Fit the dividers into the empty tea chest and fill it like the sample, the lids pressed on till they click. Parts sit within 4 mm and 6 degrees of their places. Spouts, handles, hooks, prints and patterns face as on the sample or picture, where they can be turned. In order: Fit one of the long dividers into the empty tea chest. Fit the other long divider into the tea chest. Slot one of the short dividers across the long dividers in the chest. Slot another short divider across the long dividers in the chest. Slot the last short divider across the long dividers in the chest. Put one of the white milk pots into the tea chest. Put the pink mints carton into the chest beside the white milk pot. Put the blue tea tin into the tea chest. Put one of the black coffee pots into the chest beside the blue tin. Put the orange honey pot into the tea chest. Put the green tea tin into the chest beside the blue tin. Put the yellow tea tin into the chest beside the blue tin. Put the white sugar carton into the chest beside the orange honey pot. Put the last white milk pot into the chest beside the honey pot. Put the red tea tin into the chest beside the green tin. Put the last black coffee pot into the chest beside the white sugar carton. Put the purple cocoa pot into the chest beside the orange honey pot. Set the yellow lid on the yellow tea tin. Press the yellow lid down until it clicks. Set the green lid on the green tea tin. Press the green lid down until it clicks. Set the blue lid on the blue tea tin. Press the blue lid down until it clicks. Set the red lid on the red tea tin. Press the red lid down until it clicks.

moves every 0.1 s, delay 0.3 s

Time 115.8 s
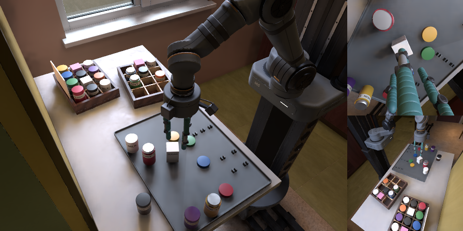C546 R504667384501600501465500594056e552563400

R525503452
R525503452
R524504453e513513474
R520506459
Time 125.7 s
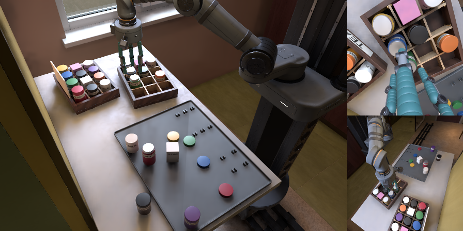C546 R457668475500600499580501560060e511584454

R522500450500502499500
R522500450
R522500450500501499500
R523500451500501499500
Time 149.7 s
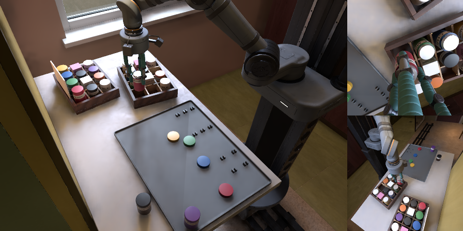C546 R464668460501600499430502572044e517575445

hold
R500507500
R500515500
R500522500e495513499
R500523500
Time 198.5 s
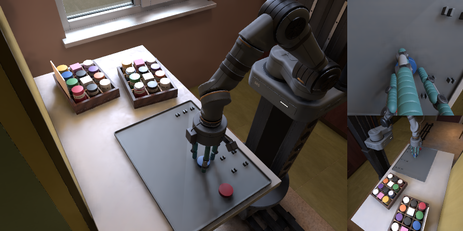C546 R525693379501600500507500600055e559572394

hold
R500500500500500500500
hold
hold
hold
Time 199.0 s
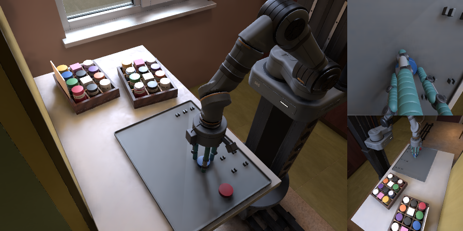C546 R525693379501600501507499600047e559573393

hold
hold
R500491500
R499481501
R496468506
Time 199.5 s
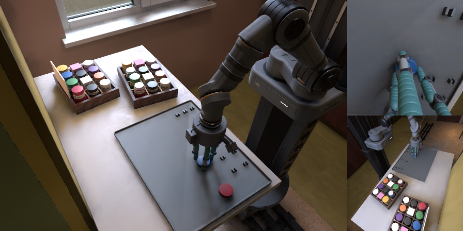C546 R525693379501600500507500600044e559572393

R492460514
R484463525
R476470535
R472478540
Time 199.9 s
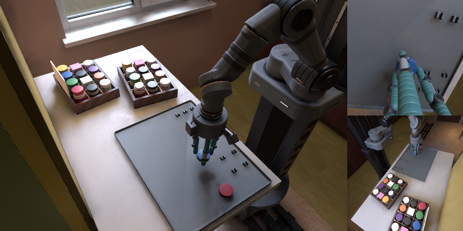C546 R524685380500600500507500600044e562568395

R471484543
R471489544
R470491544
R469494545e479506520
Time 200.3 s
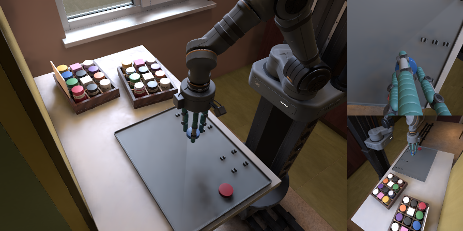C546 R514671396501600500507500600044e561562404

R469496545
R471497544
R470498544
R469499544
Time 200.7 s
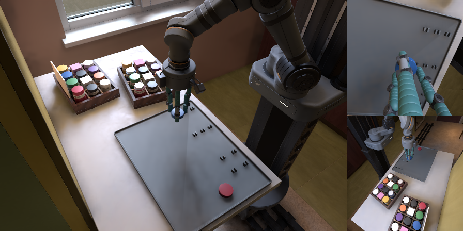C546 R501667415502600499507501600044e553563413

R470500544
R470500544
R469500545
R469501545
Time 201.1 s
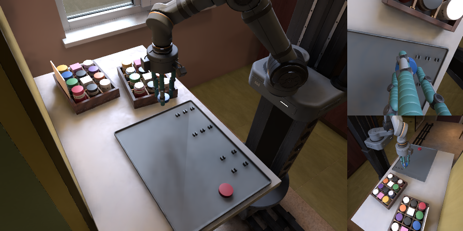C546 R488666434502600500507500600044e541566423

R470501544500499501500
R470501544
R470501544
R469502544
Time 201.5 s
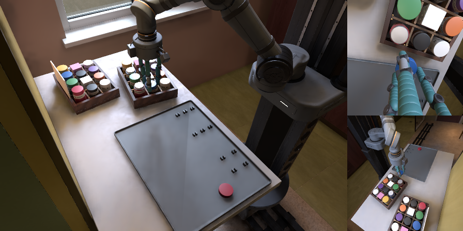C546 R475667453502600499507500600044e528571435

R470503544
R472504541
R475505537
R482507526e485521521
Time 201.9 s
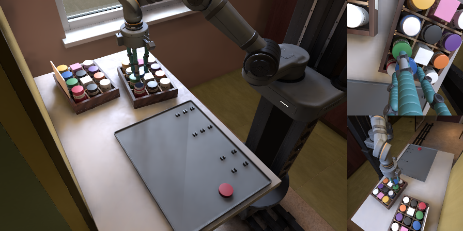C546 R464667469502600499506500600044e516578450

R489508515
R495505505
hold
hold
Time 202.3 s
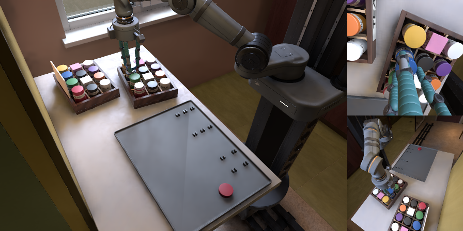C546 R453669485502600499506501600044e507587463

hold
R500503499
R500506499
R500507500
R500507500
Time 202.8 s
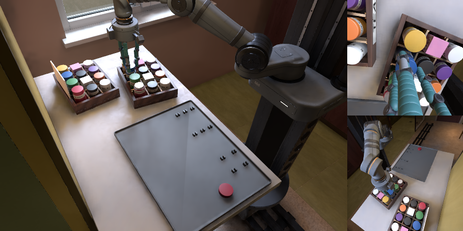C546 R452671486501600499506501600044e506589464

R500506500
R500505500
R500503500
hold
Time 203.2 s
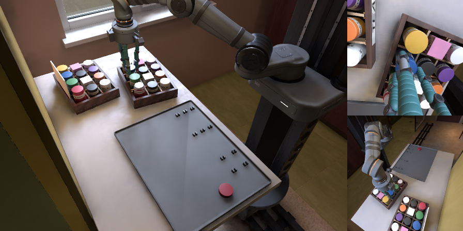C546 R452673486501600499506500600044e505590464

hold
R500500500500500500510
R500500500500500500504
hold
